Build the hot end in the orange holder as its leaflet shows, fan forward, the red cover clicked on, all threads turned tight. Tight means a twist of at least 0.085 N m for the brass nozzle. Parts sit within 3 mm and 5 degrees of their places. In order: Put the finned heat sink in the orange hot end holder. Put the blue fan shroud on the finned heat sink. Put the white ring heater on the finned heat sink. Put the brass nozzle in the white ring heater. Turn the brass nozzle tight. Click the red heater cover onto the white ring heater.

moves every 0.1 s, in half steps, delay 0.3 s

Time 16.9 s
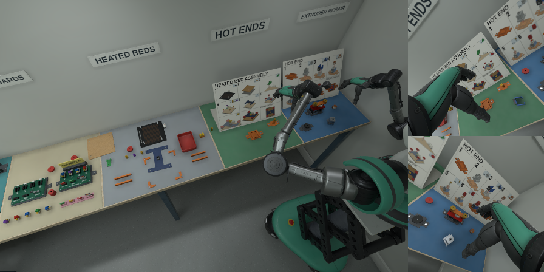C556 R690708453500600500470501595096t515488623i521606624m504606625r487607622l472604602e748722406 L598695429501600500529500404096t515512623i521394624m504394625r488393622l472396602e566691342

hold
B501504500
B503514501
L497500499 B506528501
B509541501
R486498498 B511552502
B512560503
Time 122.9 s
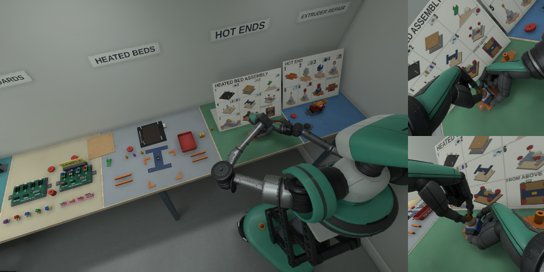C556 R572757427419552474469500595021t517522624i517571625m506545563r490543556l478542551e690746372 L571744427501600500499500400001t515465624i516442626m507457570r490460562l479461556e516703337

L496498502498600501500t501489497i502510497m500500497r500499497l500499498
L497498504500604500500t501487496i502513495m500500497l500499498
L499498503501604497500t500485496i502515495r500499498
L499498503501606497500t500484495i502517494m500499498r500499498l500499499
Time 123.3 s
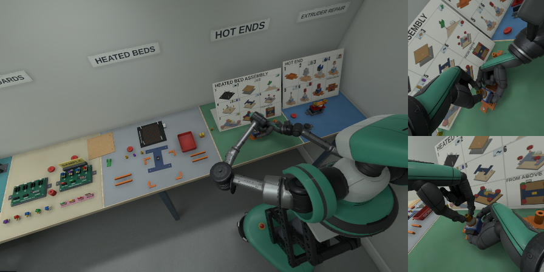C556 R572757427419552474469500595021t517522624i517571625m506545563r490543556l478542551e690746372 L571744427500600499454499411002t516465624i516442626m507456566r490460559l479460553e514701335

L501498502499606498500t500482494i503518493l500499499
L501498502499596498500t500487496i502514495
L501498502499560498500t500496499i501504499m500501501r500500501
L503498501500524500500t500501500i499499500l500501501
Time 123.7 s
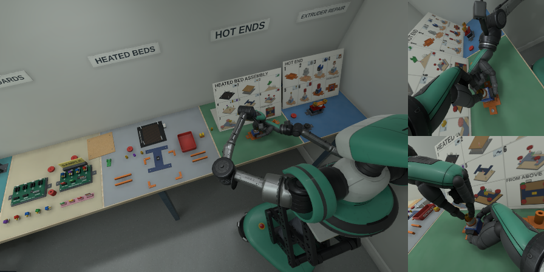C556 R572757427419553474469500595021t517522624i517571625m506545563r490543556l478542551e690746371 L571744427500600500407500465001t517465625i516442626m507456563r490459557l478459552e519702344

L500498500t499501500i500498500
Lt499502500i500498500
Lt499502500i499498500
Lt499506499i499494499m500500502r500501502l501500501
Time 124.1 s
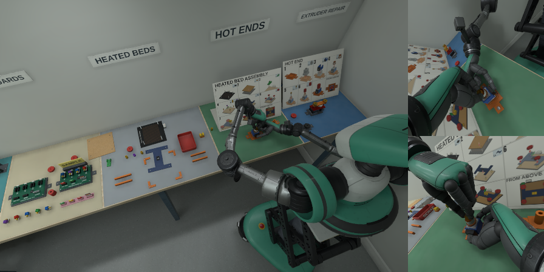C556 R572757427419552474469500595021t517522624i517571625m506545563r490543556l478542551e690746371 L571743428500600501400500490004t517467625i517440626m507457564r490459558l478460552e523702349

Lt499504499l501501504
Li499496499m500500507r500501506l501501503
Lt499501500
Lt499500500m500500503l500500502
Lm499500502r500500502
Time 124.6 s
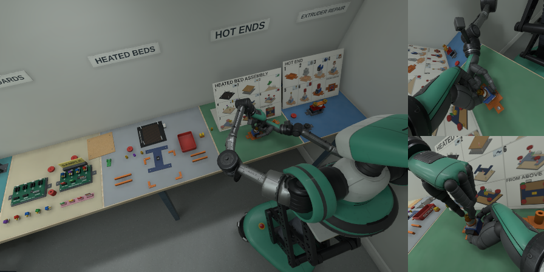C556 R572757427419552474469500595021t517522624i517571625m506545563r490543556l478542551e690746371 L571743428500600500400500490011t516472624i516435625m507457566r490460560l479460554e523702349

Li500501500m499500502r500500502l500500502
Ll500500502
Lm500500502
L500500500500492500500t500498500i500502500m500499502l500500502
L500502500500456500500t500496499i500503499
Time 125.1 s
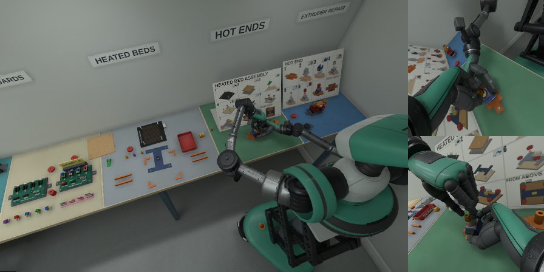C556 R572757427419552474469500595021t517522624i517571625m506545563r490543556l478542551e690746372 L571743428500600500400500490012t515472624i515434625m506457572r490460565l479461557e523702349

L499502498500418500500t500490498i501509498m500499498r500499498l501500499
L499500498500400500500t500498500i500502500m500500501r499500500l501500500
L499498498502396499500t501494498i501506498m500500498r500500499l500500499
L500500500502396499500t500504501i499496501m500500502r500500502l500500501
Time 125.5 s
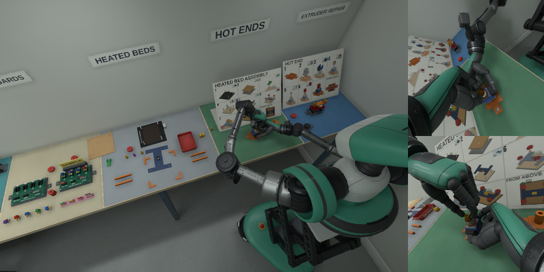C556 R572757427419552474469500595021t517521624i517571625m506545563r490543556l478542551e690746371 L571744428500600500404500471008t515469624i515436625m506456574r490460566l478461559e521702347

L502500499502396499500t500505501m500500501r500500501
L503500501500396500500t500506502i499495502e499502498
L501500502502404499500t500502501i500498501
L499498503502440499500
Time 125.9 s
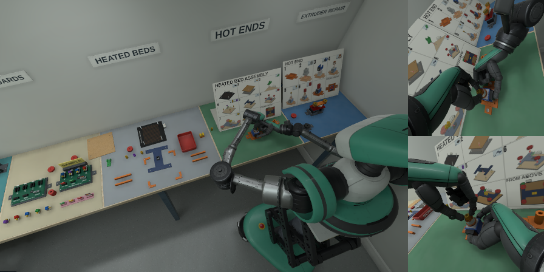C556 R572757427419552474469500595021t517522624i517571625m506545563r490543556l478542551e690746372 L571744427500600500448500415005t515467623i516439624m506456573r490460565l479461559e515702335

L498500501500476500500i500501500
hold
Lt500495500i500505500
Lt500493500i501506500
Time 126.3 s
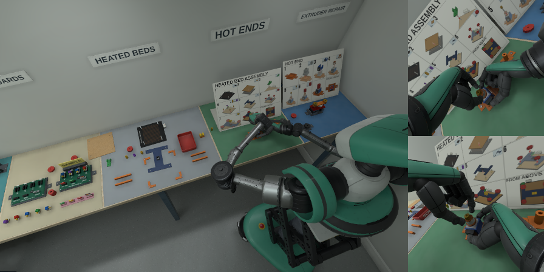C556 R572757427419552474469500595021t517522624i517571625m506545563r490543556l478542551e690746372 L571744427501600501498501400010t515471625i515435626m506456574r490460566l479461560e515703336

Li501507500
Li501507500
Lt500495498i500505498
Lt501487496i502511496m500500498r500500498l500500498
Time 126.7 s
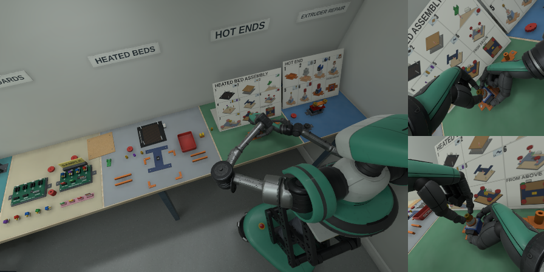C556 R572757427419552474469500595021t517522624i517571625m506545563r490543556l478542551e690746372 L571744427500600500499500400004t515467625i516440626m506456574r490460566l479461560e515703336

Lt502480493i503517493m500500497r500500497
Lt502479492i503519492m500500497l501500497
Li503519492m500500497r500500497
Lm500500497r500500497l501499498
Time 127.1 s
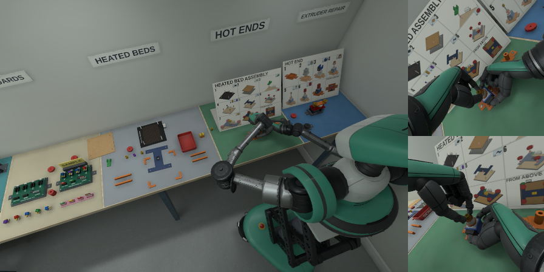C556 R572757427419552474469500595021t517522624i517571625m506545563r490543556l478542551e690746372 L571744427500600500499500400002t515466625i516442626m506456573r490460565l479461559e516703337

L501500502500508500500m500500497l501500498
L501500502500544500500m500500497r500500497l500500498
L499500503498582501500
L498500501497600499500t502486496i501514495m500500497r500499497l500500498
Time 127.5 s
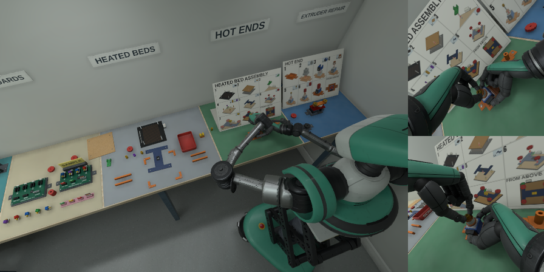C556 R572757427419552474469500595021t517522624i517571625m506545563r490543556l478542551e690746372 L571744427500600500497500400001t515465624i517442626m506456569r490460561l479460555e515703336

L499500503499604498500t501484495i501515494m500500497l500499498
L502500504501604497500t501482494i502517493m500500497r500499498l500499498
L501500502502606499500t499480493i503519492m500500497r500499498
L503500501500606500500m500499498l500499499
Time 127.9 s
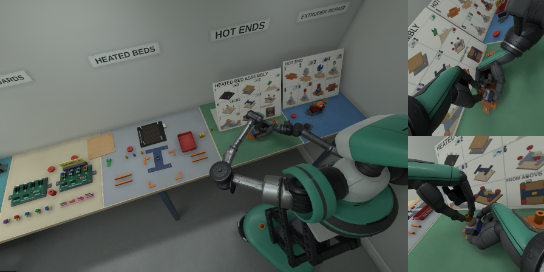C556 R572757427419553474469500595021t517522624i517571625m506545563r490543556l478542551e690746371 L571744427500600499439499421001t518465625i516442626m506456566r490459558l479460553e514701336

L503500501500596500500t498486495i502514495
L503500501499560498500t499497499i501504499m500500501r500500501
L502500499500524500500t498501500i501500500l500501501
Lt497502500i500499500
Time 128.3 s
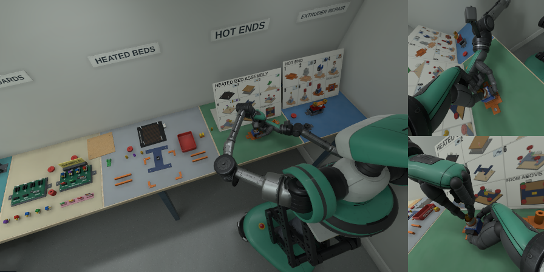C556 R572757427419552474469500595021t517521624i517571625m506545563r490543556l478542551e690746371 L571744428500600500402500480001t521464625i516442626m506455563r490459556l478459552e521702347

Lt498502500i500498500
Lt499502500i500498500
Lt498506500i499494500m500500502r500501502l501500501
Lt497504500m500501505r500500503
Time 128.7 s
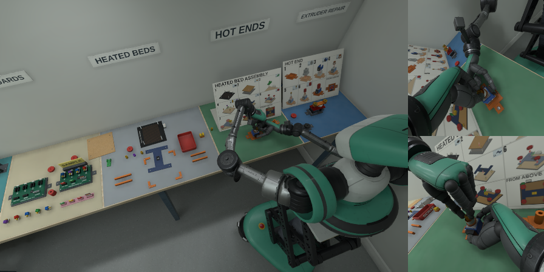C556 R572757427419552474469500595021t517522624i517571625m506545563r490543556l478542551e690746371 L571744428500600501400501491005t519468625i516441626m506456564r490459557l478460552e523702349

Lm500501504r500501503l501501505
Lt497500499m500502505
Lm500501504r500500502
Lr500500502l500500502
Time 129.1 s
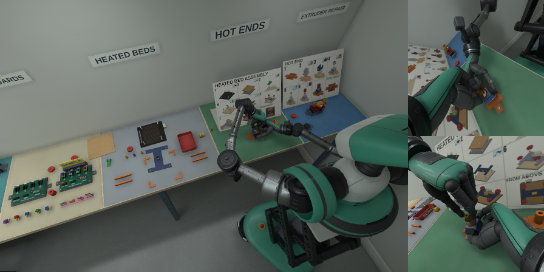C556 R572757427419552474469500595021t517522624i517571625m506545563r490543556l478542551e690746371 L571744428500600501400500490011t517472625i515435626m506457568r491459560l479460554e523702349

Lm500500502l500500502
Lm500499502r500500502
Lr500500502
Ll500500501
Lm500499501r499500502
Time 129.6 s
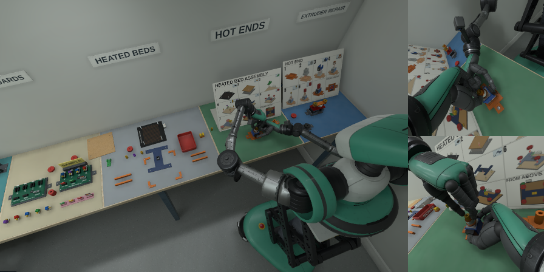C556 R572757427419552474469500595021t517522624i517571625m506545563r490543556l478542551e690746371 L571744428500600501400500490011t515472624i515434626m507457573r491460563l479461559e523702349

L500500500500492500500t500501500i500502499
L500500500500456500500t500496499i500507498l500500499e475496468
L499500498500418500500t500499501i500501500r500500501l501500500
L498498496500400500500t501494499i501506499m500500499r501500500l501500499
L499498498502396499500t501489497i502511497m500500497r500500497l500500498
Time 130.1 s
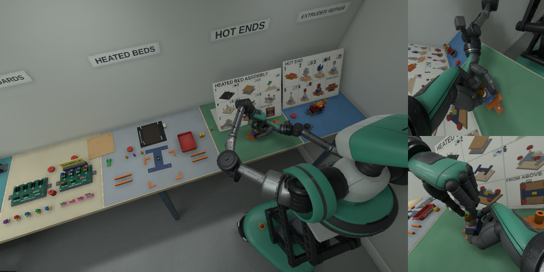C556 R572757427419552474469500595021t517521624i517571625m506545563r490543556l478542551e690746371 L571744428500600500401500486011t515472624i515436625m507456574r490460565l478461560e522702349

L500500500502396499500t500501500i500498500m499500500r500500501l500500501
L500500500501396497500i499495501r500500501l500500501
L502500499499396498500t500505501i499494501m500500502
L500500500502404499500
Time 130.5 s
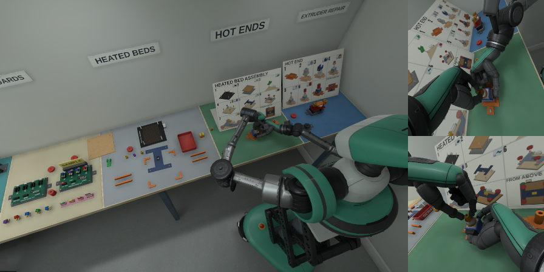C556 R572757427419552474469500595021t517522624i517571625m506545563r490543556l478542551e690746372 L571744427500600500433500426002t515466623i516441624m507456572r490460564l479461558e515701338

L499498503503438501500t500501500i500499500
L499500503
hold
Lt500497500i500503500
